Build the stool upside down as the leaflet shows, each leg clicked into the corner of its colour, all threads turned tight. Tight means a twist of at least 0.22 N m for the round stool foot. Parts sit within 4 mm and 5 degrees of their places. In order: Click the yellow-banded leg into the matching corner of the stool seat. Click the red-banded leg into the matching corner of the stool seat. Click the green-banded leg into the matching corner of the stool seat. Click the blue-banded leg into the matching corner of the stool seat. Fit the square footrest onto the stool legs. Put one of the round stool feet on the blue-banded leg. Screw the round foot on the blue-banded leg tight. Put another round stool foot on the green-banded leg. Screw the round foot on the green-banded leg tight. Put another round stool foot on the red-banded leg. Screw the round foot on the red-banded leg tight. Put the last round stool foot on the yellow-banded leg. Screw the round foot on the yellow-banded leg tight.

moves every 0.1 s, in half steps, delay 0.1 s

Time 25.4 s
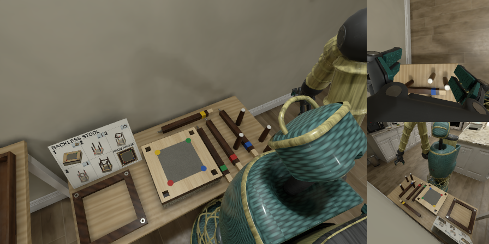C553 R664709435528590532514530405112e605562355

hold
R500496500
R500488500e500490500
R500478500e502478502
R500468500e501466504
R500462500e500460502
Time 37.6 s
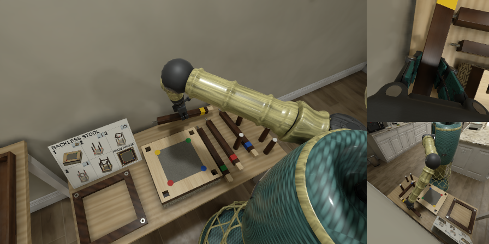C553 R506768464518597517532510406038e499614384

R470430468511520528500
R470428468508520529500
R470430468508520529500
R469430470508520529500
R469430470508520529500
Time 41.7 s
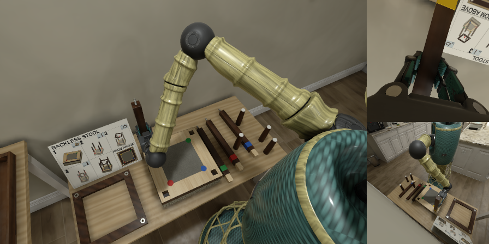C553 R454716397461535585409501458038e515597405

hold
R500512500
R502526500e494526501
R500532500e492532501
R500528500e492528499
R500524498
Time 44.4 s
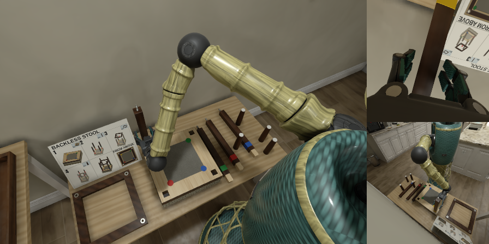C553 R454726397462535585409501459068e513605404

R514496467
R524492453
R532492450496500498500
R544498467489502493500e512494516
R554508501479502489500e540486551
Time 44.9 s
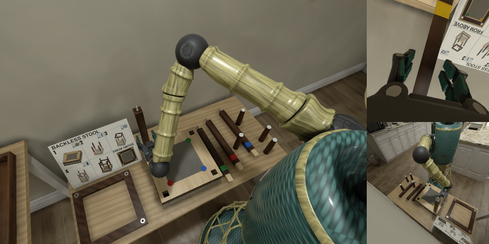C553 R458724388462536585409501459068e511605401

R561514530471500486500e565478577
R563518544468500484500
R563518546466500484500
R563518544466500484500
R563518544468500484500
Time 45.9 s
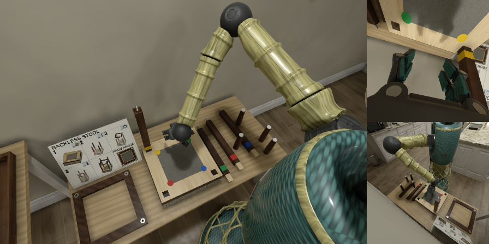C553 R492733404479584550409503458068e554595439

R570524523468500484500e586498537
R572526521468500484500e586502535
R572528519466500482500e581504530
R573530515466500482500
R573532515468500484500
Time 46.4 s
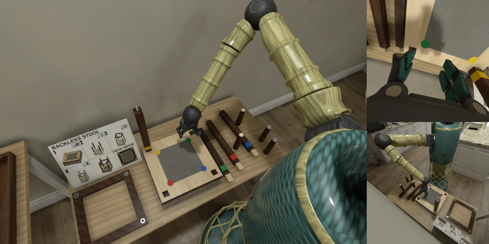C553 R511740410493597521410503457068e579595449

R572532517468500484500
R574534521468500484500e570528521
R574536523468500484500e578542524
R578540524466500484500e584554524
R575540527466500484500e576558519
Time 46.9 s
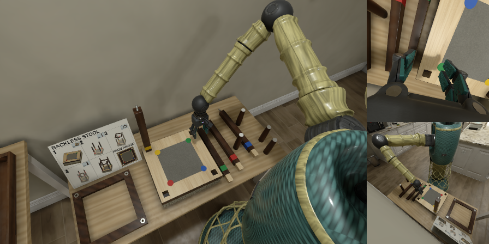C553 R531750415507599491410503456068e599601455

R575542529466500484500e569564514
R575544529468500484500e565566512
R575544531467502486500e555566509
R574546533465502486500
R569544533469500486500
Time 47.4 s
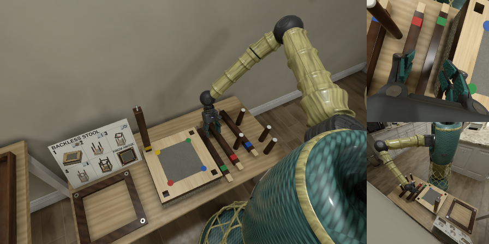C553 R552761424521589460410501456068e618618459

R561538528473500489500
R548528522479500491500
R534520516485500492500
R519512510493500495500
hold
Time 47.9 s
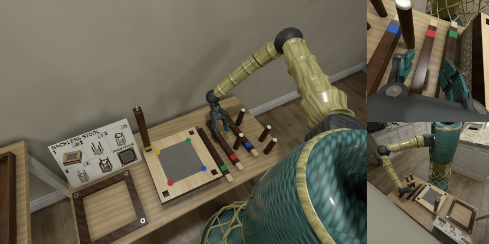C553 R567770431528575440410500457068e622630460

R502500498500500500500
hold
hold
hold
R505522489
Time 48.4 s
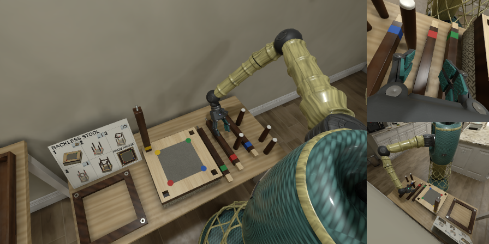C553 R568771431529574439410500457068e622631460

R511544477
R512556471
R509554475
R506548483500500500500
R503542492
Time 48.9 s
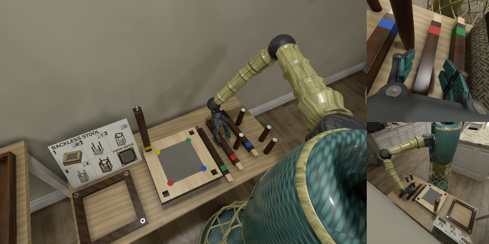C553 R570783426529574439410500457068e618638460

R500536498
R500530500
R500518500
hold
hold
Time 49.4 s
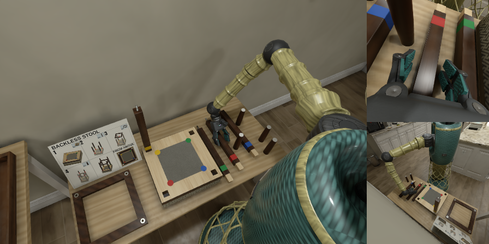C553 R570791425529574439410500457068e614644459

R500498500500500500460
R500500500500500500460
R500500500500500500460
R500498500500500500460
R500498498502500500490
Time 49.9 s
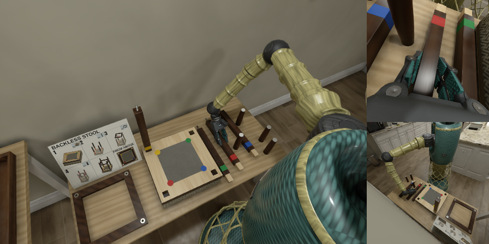C553 R571791425529574439410500457038e614644459

R498498498502500500490
R498498500500500500490
hold
R500498500
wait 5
R500496498
hold
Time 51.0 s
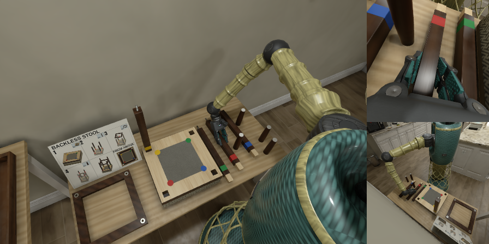C553 R570791425529574439410500457038e614644459

hold
hold
R498474500e502480502
R498450498
R495434495504500500500
R489426491506500501500
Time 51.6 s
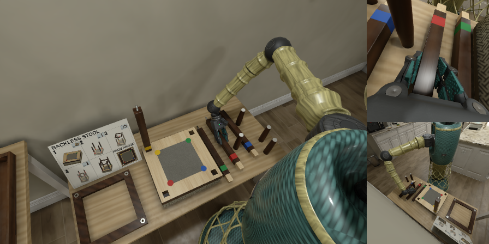C553 R570786425529574439410500457038e616640460

R474418481510498503500
R461416469516496504500
R452414462520496504500
R449414457521496507500e486426496
R449416457523494507500e477428493
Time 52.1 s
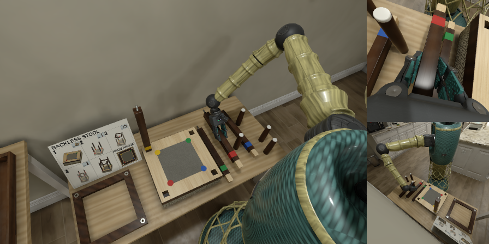C553 R563765419527583450411502455038e622623460

R445414455523494507500e473424493
R447414455521496507500e465428488
R445412457523496509500e460424485
R447416455523496507500e456426482
R445414455523496507500e446424477
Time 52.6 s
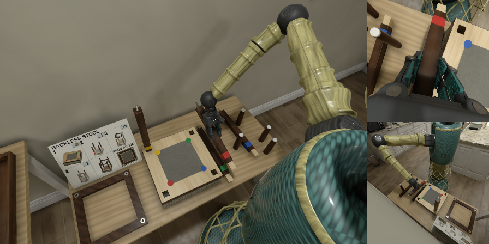C553 R550745409522593469412505453038e614603457

R445418457521496507500e443424473
R445418455521496509500e443426469
R439422452521496513500
R436428450520498515500
R430434447520500519500
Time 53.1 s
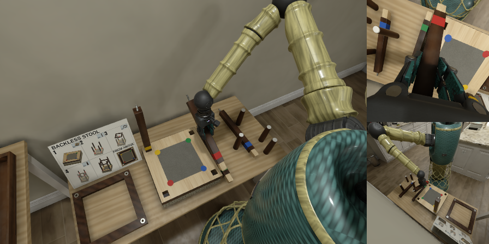C553 R533721396514599493413509451038e598582449

R426440445517500522500
R423448440517500524500
R423456436517502524500
R426468426521502523500e398472445
R431480421524502521500e383488439
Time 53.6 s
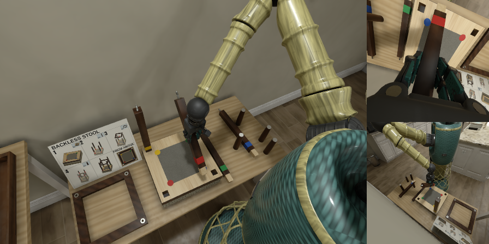C553 R515707382495599510412501452038e578567437

R442494418526502517500e371506436
R449504419527504513500e362514423
R454512414529504514500e356542422
R455518410533504512500e355584432
R458518412531504512500e364586423
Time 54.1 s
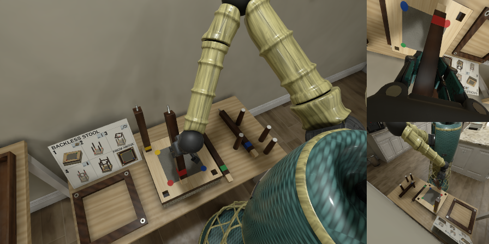C553 R498705359479590537411497455038e542569418

R462518419527504511500e378554396
R463514423527502509500e392534378
R467514425527502509500e405528371
R470512434523502509500
R476508451517502506500
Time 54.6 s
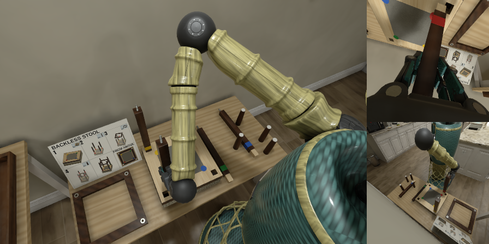C553 R487710337472574561409500458038e510584389

R486504468510502503500
R494500485504500502500
hold
hold
hold
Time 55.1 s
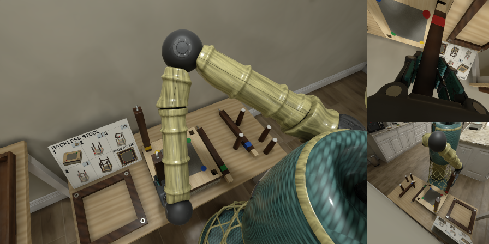C553 R483712329470568567409501459038e503587376

hold
hold
R502500500
R502500500502500500500
hold
hold
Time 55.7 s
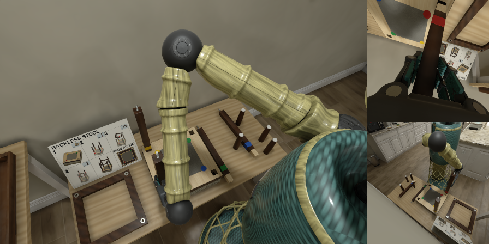C553 R483712329470567567409501458038e503587376

R500504500500502500500
R502512502
R502514500
R500512498
R500512498
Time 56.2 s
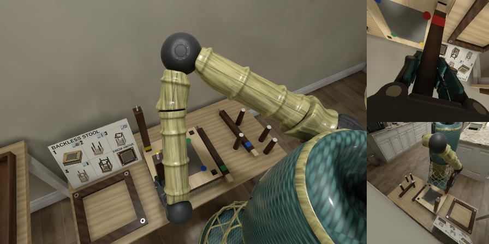C553 R484715330471568568409501459038e502589375

R500512500
hold
hold
hold
R502512498
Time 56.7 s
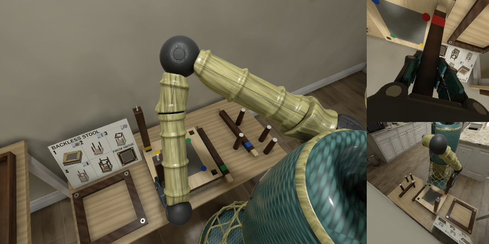C553 R483717330471568568409501459038e501591375

R502526498
R500530500
R500528500
R500524500
R500520498
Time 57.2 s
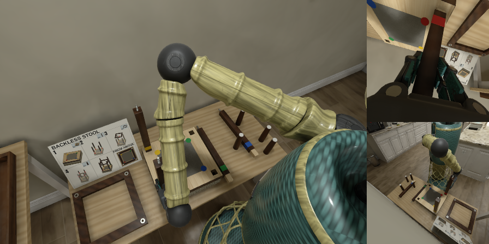C553 R484724330471567568409501459038e499596373

R500518498e494520499
R502514498
R502516500
R500522502
hold
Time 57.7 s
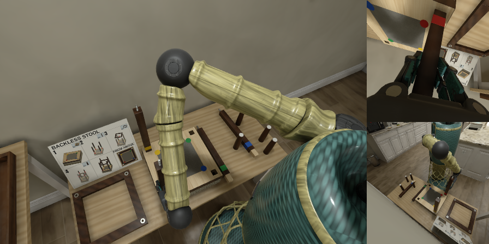C553 R484727330470566569409501459038e497599372

hold
hold
R498506502
R498498502
R500496500
hold
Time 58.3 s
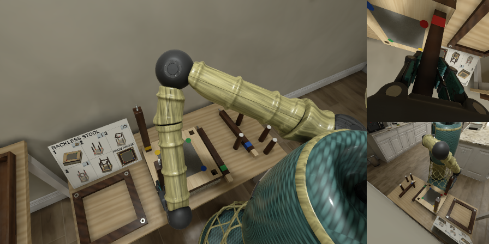C553 R484727330470567569409501459038e497600371

hold
R498498500498500500530
hold
hold
R502500500
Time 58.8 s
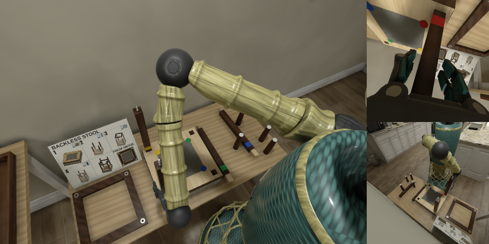C553 R483727330471567568409501460068e497599372

R505496491
R514486469
R520476454
R521466446
R516448454494502497500
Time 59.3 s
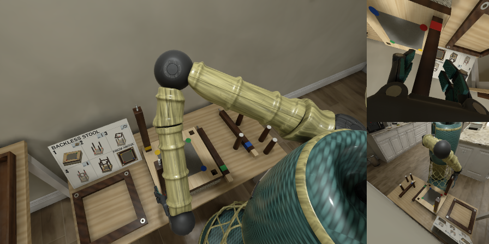C553 R487723323470567568409501459068e497598369

R508428465485502494500e525456539
R500410480477502493497e544448572
R495400491473502493500
R493394493471502492500
R491394495471504490500
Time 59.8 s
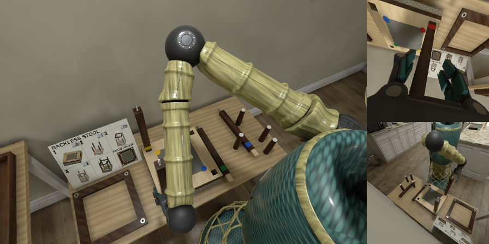C553 R488701315475580555408499461065e504586379

R492392499469504490497e575464596
R496394503469502490500e579474598
R504396515469502492500e585478599
R513398528469502492500e594486602
R523410543471502492497e602498605
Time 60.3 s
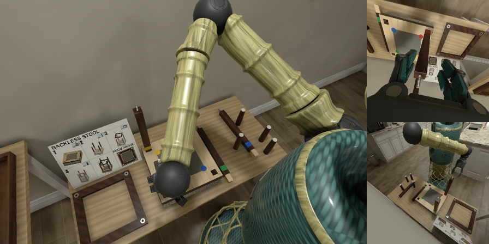C553 R487672316484594531407495464062e525576405

R535422561473500493500e614508607
R545442574479500493500e618516603
R552460583483500494500e623526598
R556476589487498494497e626532590
R559486592490498497500e629534580
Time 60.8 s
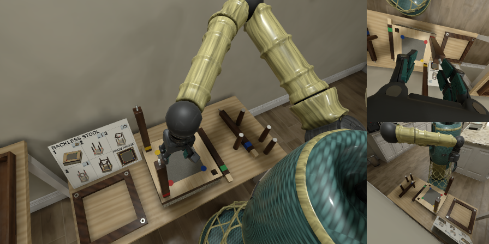C553 R498656334489599510407493465056e555578432

R561494592492498497500e630538570
R559496590492498497500e633542563
R559498590492500497500e637544553
R559502590492500497500e638548543
R559508590492498497497e640556537
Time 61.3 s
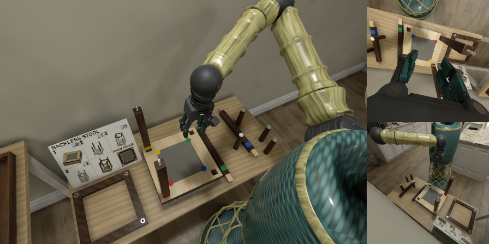C553 R514654359490600501407491464056e591589451

R559514590490498497500e638560525
R558526586489498495500e635566519
R555540581489496495500
R549554575487496494500
R544564568487498494500
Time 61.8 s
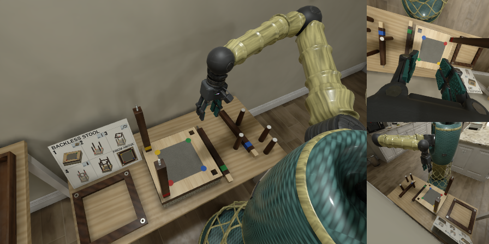C553 R530661382493599490408490462053e629606457

R541576559487498494500
R534586549485496494500
R527594540485496494500
R520598531485498494500
R517600526485498494500
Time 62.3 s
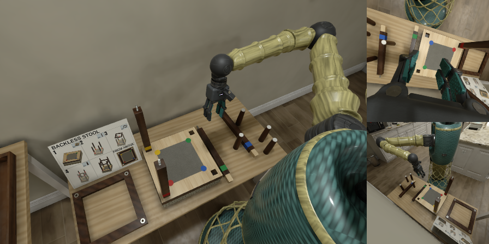C553 R539684396499597475409489461053e651621455

R517600522485496494500
R515602522485498494500e508534499
R515602522485498494500e502534500
R516600520485498494500e498530500
R516602520487496494500
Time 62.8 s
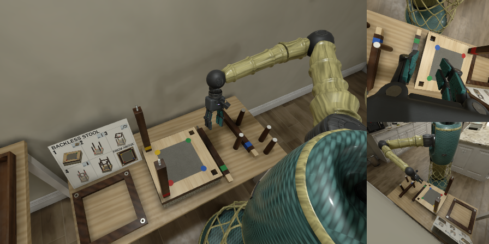C553 R543709402505592461409488461053e654630454

R515602522487496494500
R515602522485498494500
R517602522485498494500
R517602522484498496500
R516602520484496496500
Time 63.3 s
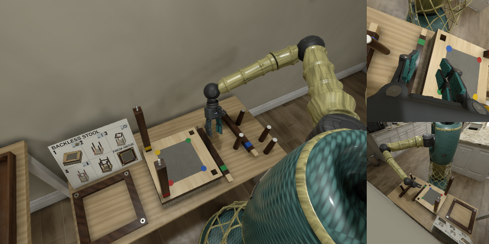C553 R549740408512584447409487460053e649637456

R515602522487496494500e461540505
R514594520487498494500
R512582518489498495500
R510566513490498497500
R507546509494500497500
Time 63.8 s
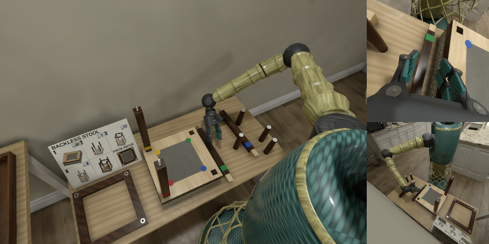C553 R553765414518575436410486459053e638647457

R505526507498500500500
R502510502
hold
hold
hold
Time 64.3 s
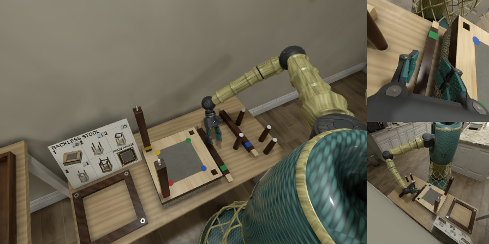C553 R553770415518573434410486459053e635650457

R501518488
R503538476
R504548468
R503548472
R503540478
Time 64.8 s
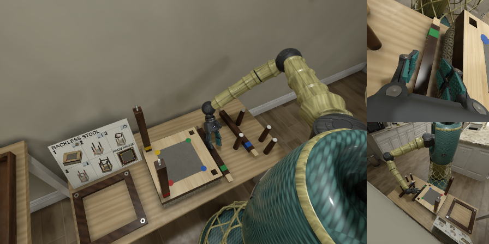C553 R554778410518573434410486459053e632653457

R499532488
R497528496
R497528496
R496526498
R498522500500500498496
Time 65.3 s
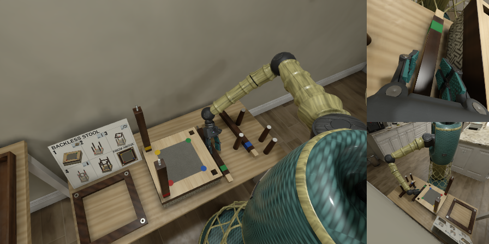C553 R554787407518573434410486459053e627659456

R502514500503500494500
R506508503505500491494
R509502505506500487500
R511502505506500487500
R510504503505500489500
